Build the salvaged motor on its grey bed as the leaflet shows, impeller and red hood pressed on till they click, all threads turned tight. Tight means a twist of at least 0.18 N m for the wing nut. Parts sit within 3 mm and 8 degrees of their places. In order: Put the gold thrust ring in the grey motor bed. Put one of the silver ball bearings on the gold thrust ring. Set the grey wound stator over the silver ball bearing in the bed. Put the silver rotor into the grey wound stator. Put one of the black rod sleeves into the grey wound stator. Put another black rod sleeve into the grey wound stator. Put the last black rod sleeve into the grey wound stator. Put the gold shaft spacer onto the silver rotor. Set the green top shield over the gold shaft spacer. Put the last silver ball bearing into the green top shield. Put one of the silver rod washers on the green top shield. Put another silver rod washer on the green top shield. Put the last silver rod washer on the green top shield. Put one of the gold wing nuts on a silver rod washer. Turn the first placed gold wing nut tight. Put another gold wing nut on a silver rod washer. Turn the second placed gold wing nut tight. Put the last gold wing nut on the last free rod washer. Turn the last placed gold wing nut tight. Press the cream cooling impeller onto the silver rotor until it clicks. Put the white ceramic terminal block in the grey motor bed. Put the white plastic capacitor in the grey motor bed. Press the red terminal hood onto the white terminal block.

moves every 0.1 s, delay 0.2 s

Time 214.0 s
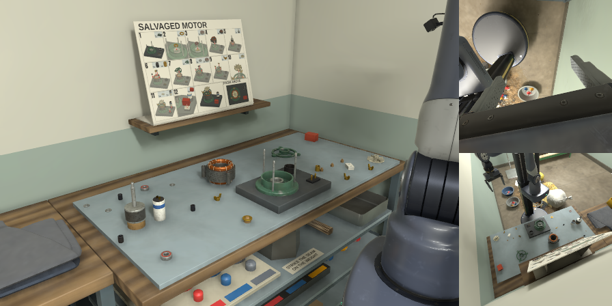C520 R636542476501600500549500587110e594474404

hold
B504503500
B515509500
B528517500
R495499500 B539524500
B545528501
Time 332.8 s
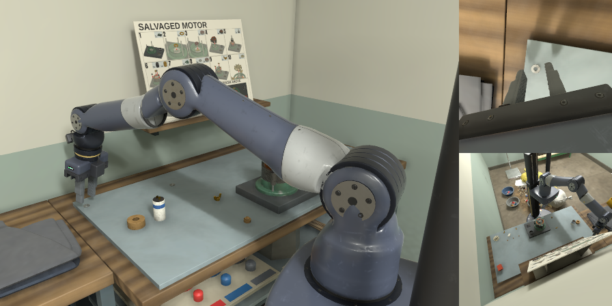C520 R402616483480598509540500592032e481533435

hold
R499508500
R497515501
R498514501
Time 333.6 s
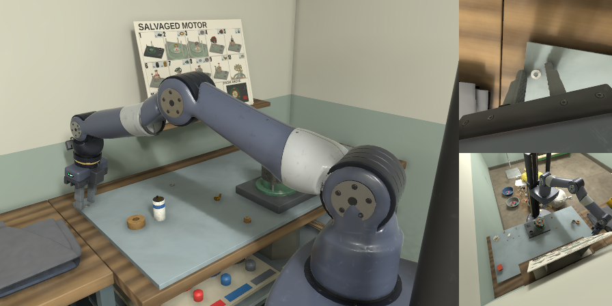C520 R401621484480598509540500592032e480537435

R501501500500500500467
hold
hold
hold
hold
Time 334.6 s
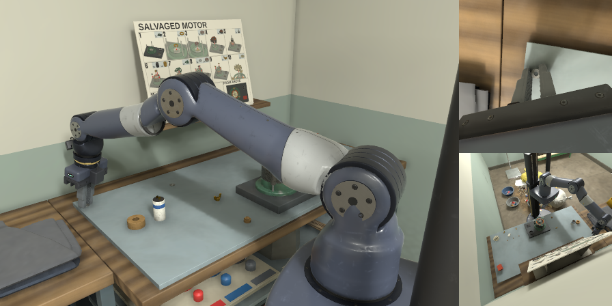C520 R400621484480598509540499592014e480537435

R543480510
R549482510
R551483510
R552483511
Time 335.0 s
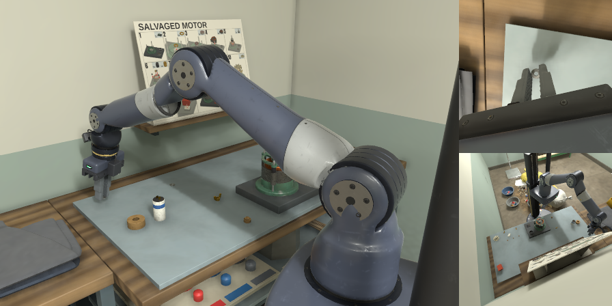C520 R414615487480598509539500592014e486524436

R552484511
R552484511
R552483511
R552483511
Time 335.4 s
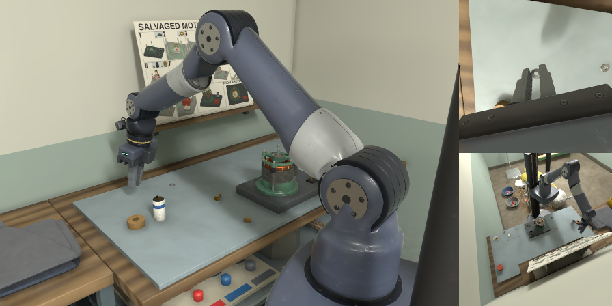C520 R437609491480598509539500592014e499509437

R552484510
R552484510
R551484511
R551484511
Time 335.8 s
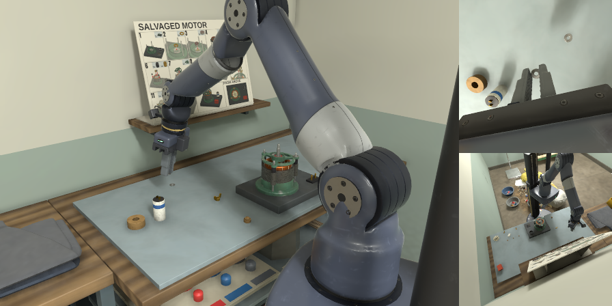C520 R459602496480598509539500592014e513498437

R551484511500501500500
R552484511
R552484510
R552484510
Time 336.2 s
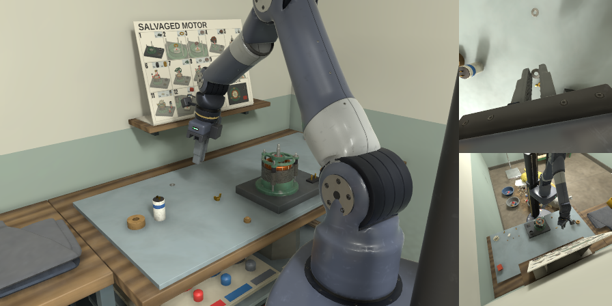C520 R481595501480598509540500592014e525491436

R551484511
R551484511
R551484511
R549486510
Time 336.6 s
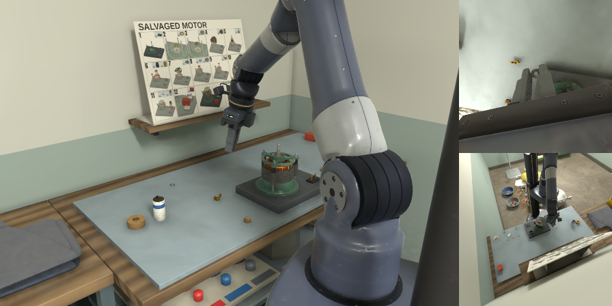C520 R503588505480598509540500592014e537486434

R540493508
R529501506
R516503503
hold
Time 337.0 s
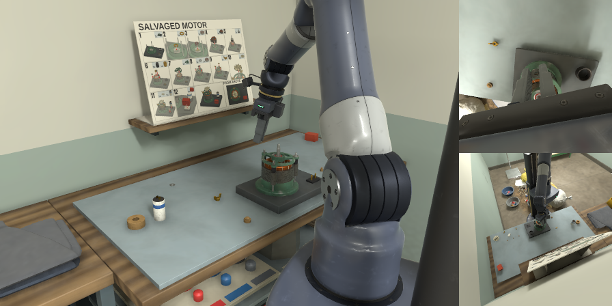C520 R522584509480598509540500592014e546484433

hold
R499500499
hold
hold
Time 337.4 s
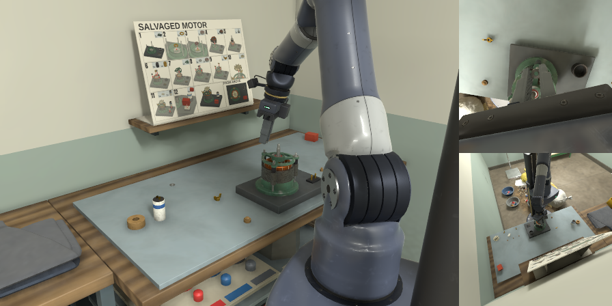C520 R525585510480598509540500592014e547484434

hold
R499500499
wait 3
R501506499
R501513500501500500500
